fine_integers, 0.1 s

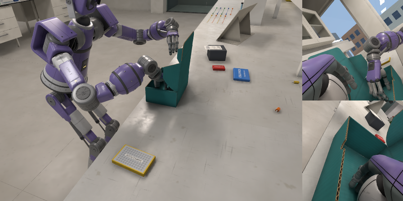R 531 -35 918, 12 -2 -99, 32 95 2, 40, tips 15 20 124, 21 75 125, 4 74 125, -12 75 122. L 505 177 1063, 20 -55 -81, -27 76 -59, 30, tips 15 -24 124, 21 -69 125, 4 -69 125, -13 -70 121. Base. Camera 807 -912 1479, -31 78 -55, 94 35 -2
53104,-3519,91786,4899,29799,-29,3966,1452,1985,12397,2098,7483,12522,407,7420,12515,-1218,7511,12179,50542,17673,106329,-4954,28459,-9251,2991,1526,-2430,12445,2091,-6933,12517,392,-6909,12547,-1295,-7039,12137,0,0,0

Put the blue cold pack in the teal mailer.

53076,-3631,91083,4783,29977,-195,2684,1433,3034,12273,2196,6884,12522,406,7485,12481,-1305,7431,12144,49097,18497,105842,-5361,29009,-7928,4617,1526,-1330,12445,2091,-8033,12517,392,-8009,12547,-1295,-8039,12137,-13,-4,-2
